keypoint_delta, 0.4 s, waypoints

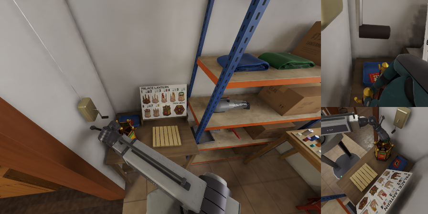R -369 663 443, -51 85 13, 26 1 96, 0, tips 15 38 122, 16 62 122, 7 33 78, -8 29 70, -18 31 62. Base. Camera 880, 0 70 72, 100 0 0

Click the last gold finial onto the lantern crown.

R500502500t502516493i502485496m500499496r500500496l501500496 B500500500
